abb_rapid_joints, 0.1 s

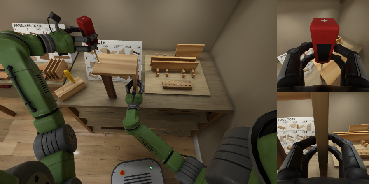R joints -40 -33 50 72 -75 -59 -162, 553 -53 980, 98 -18 0, -18 -98 -1, 9, tips 18 -11 145, 18 13 145, -18 14 146, -18 -11 146. L joints 16 -7 79 67 93 -108 87, 599 123 1255, 62 -71 -33, -76 -65 -2, 34, tips 19 25 146, 18 -26 145, -18 -26 145, -18 25 146. Torso joints 728. Base. Camera 98 -10 1563, 55 -7 -83, -13 -99 0
T_ROB_R: MoveAbsJ [-40.0,-33.1,50.1,71.8,-75.2,-58.9,-162.2], vmax, fine, tool0;
T_ROB_R: g_MoveTo 8.7;
T_ROB_R: Set_thumb [18.1,-11.4,145.5];
T_ROB_R: Set_index [18.4,13.2,145.3];
T_ROB_R: Set_middle [-18.4,13.6,145.8];
T_ROB_R: Set_ring [-18.4,-11.0,145.9];
T_ROB_L: MoveAbsJ [16.0,-6.8,79.2,66.6,93.4,-108.1,87.2], vmax, fine, tool0;
T_ROB_L: g_MoveTo 34.5;
T_ROB_L: Set_thumb [19.1,24.8,146.1];
T_ROB_L: Set_index [18.4,-25.7,145.1];
T_ROB_L: Set_middle [-18.4,-25.6,144.8];
T_ROB_L: Set_ring [-18.4,25.0,146.0];
Set_torso [728.2];
Set_base [0.0,0.0,0.0];

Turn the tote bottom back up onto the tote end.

T_ROB_R: MoveAbsJ [-39.8,-33.0,50.1,71.7,-75.5,-58.6,-162.4], vmax, fine, tool0;
T_ROB_R: g_MoveTo 0.0;
T_ROB_R: Set_thumb [18.0,20.7,124.5];
T_ROB_R: Set_index [18.4,-33.6,106.3];
T_ROB_R: Set_middle [-19.4,-35.1,106.9];
T_ROB_R: Set_ring [-18.4,35.0,110.8];
T_ROB_L: MoveAbsJ [16.3,-4.4,79.9,63.7,95.2,-110.7,89.0], vmax, fine, tool0;
T_ROB_L: g_MoveTo 19.7;
T_ROB_L: Set_thumb [18.5,-13.5,126.0];
T_ROB_L: Set_index [18.4,24.9,113.9];
T_ROB_L: Set_middle [-18.4,23.7,115.5];
T_ROB_L: Set_ring [-18.4,-24.6,114.7];
